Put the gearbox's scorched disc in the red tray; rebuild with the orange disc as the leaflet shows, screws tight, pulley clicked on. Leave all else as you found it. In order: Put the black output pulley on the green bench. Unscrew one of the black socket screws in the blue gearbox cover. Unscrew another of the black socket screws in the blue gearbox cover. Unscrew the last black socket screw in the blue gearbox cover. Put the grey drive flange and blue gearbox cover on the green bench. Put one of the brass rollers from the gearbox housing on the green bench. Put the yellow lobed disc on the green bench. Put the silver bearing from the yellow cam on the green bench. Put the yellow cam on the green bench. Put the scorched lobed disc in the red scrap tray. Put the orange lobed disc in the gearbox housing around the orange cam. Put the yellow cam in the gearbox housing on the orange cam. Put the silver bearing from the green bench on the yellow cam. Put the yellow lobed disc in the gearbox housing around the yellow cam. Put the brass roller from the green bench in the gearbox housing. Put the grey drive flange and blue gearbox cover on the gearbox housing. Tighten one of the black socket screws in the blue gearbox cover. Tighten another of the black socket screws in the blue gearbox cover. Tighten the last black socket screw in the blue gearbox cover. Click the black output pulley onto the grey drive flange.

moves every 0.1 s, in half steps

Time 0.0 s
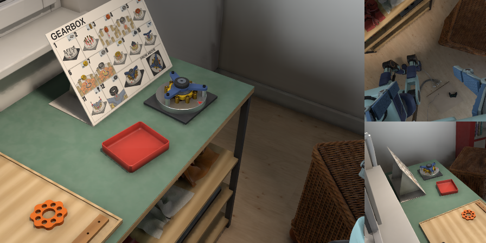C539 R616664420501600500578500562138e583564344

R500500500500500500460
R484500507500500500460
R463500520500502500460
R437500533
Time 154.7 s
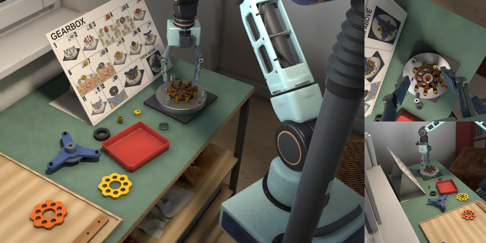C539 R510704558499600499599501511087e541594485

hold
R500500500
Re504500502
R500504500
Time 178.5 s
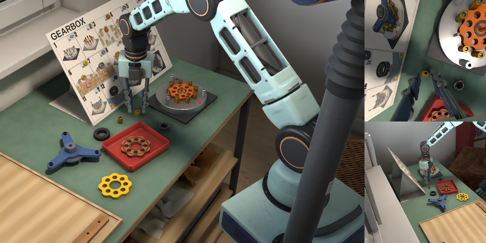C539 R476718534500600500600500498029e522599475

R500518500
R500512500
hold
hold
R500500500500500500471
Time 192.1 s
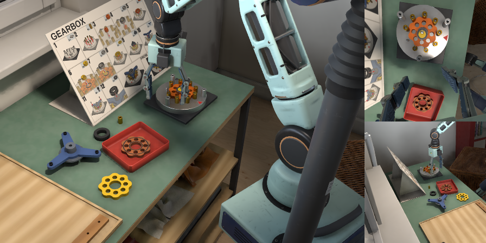C539 R497701523500600500597500477091e536581463

R458500400498504500500
R458500400
R456500400500502500500
R456500402500504500500
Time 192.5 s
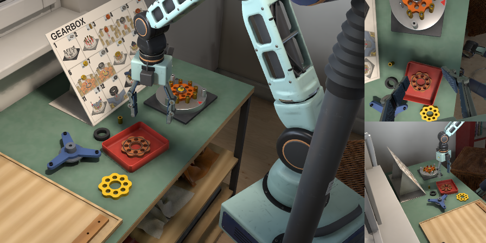C539 R488701501500600501597500475091e536576452

R456500400498504500500
R456500400
R456500400498502500500
R456500400498504500500
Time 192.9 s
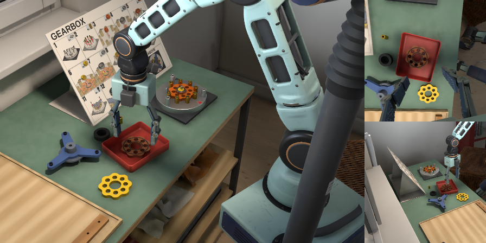C539 R477701479500600500596500472091e534574443

R458500402
R458504402500502500500
R456510402500504500500
R462536418498504500500
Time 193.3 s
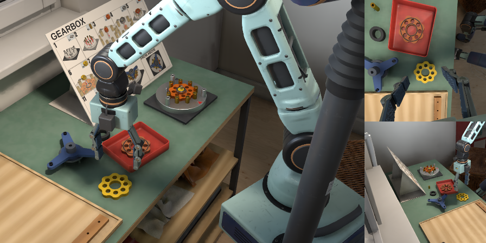C539 R468703458500600501595500469091e531574435

R471562433498504500500
R482566461
R493554484
R500530498
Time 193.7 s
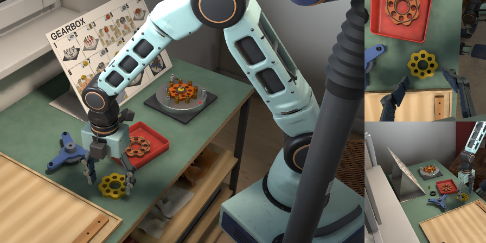C539 R465716450501600500595499468091e522580433

hold
hold
hold
R500508502
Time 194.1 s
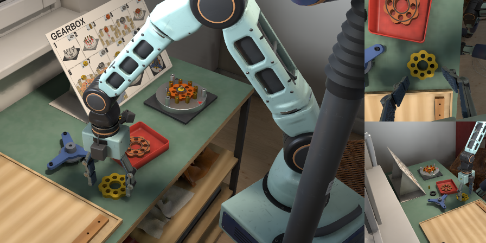C539 R465716450500600500595500468091e521580433

R500518502
R500522500
R500518500
R500510500
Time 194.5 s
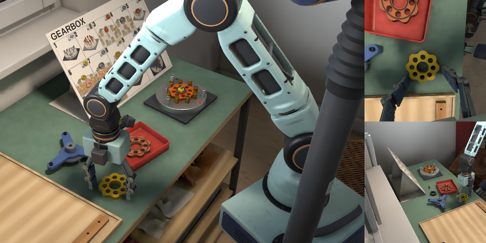C539 R465720450500600500595500468091e519582434

hold
R500500500
hold
R500500500500502500460
R500500500500502500460
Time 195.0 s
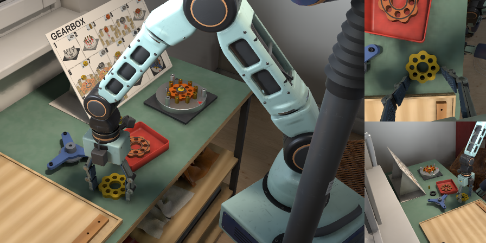C539 R465721450500600500595500467084e518582434

R500500500500500500460
R500500500500498500460
R500500500500500500490
R500500500500500500490
R500500500500500500490
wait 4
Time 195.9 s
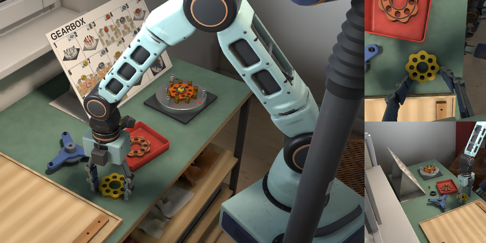C539 R465720450500600500595500468080e518582434

R500472502
R502442506
R509416518
R515410533
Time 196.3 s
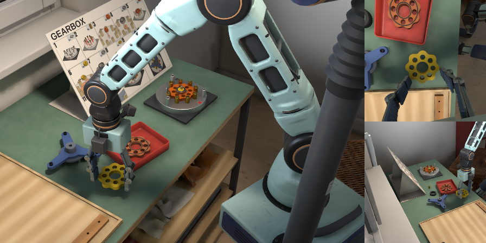C539 R465712451500600500595500468080e526577433

R527424559
R536452580
R542476596
R544494600
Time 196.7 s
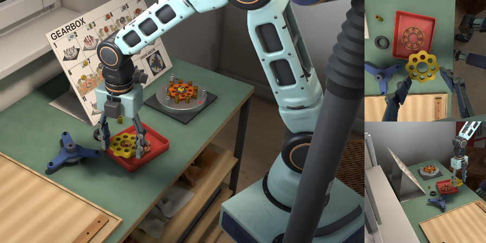C539 R473697468500600500595500468080e535573437

R547500602
R547500602
R547500602
R544500600
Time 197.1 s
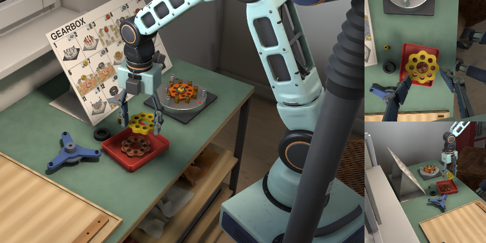C539 R483697491500600499595500468080e536574445

R544500600
R547500602
R544500600
R544500600
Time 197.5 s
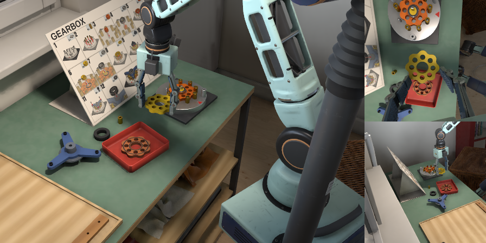C539 R493697513500600499595499468080e537577455

R544500600
R545500602
R547506602
R544512594502502502500
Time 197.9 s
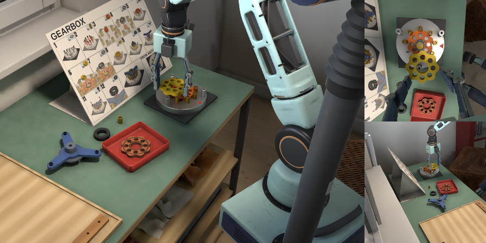C539 R504698535501600499595499468080e537583468

R529526567
R516534539
R507526516
hold
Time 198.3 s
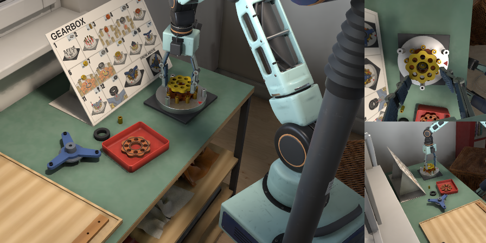C539 R508704545500600499594500467080e537588475

hold
hold
hold
R498504498
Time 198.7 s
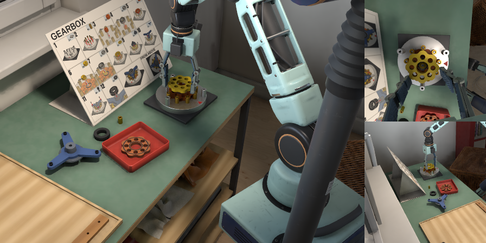C539 R508704545500600500594500467080e537588475

R498508498
R500510498
R500508500
R500508500
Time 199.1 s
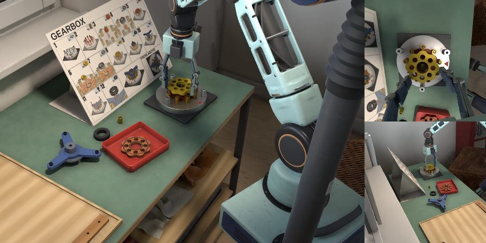C539 R508706545500600500594500467080e536588475

R500510500
hold
hold
R500502500
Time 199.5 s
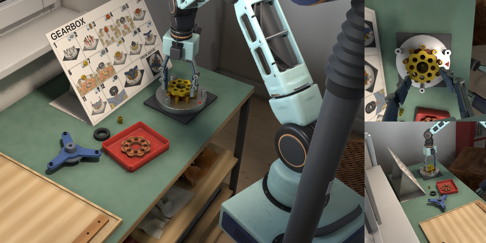C539 R508707545500600500594500467080e536589476

hold
hold
R500500500
R500502500
hold
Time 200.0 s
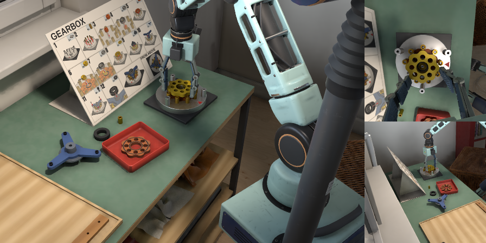C539 R508708545500600500594500467080e536589476

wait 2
R500502500
hold
R500502500
hold
R500502500
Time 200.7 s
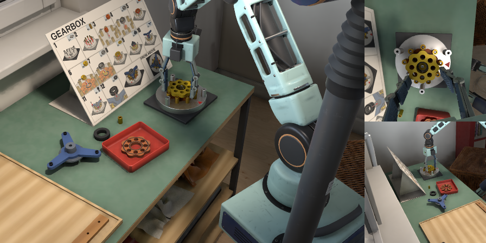C539 R508708545500600500594500467080e536589476

hold
hold
R500502500
R500504500
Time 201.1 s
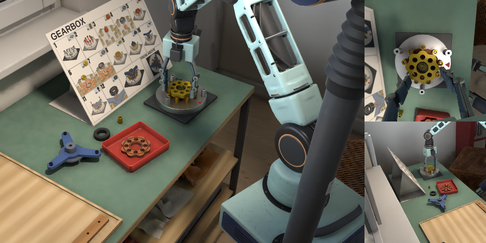C539 R508709545500600500594500467080e536590476

R500506500
R500506500
R500506500
R500504500
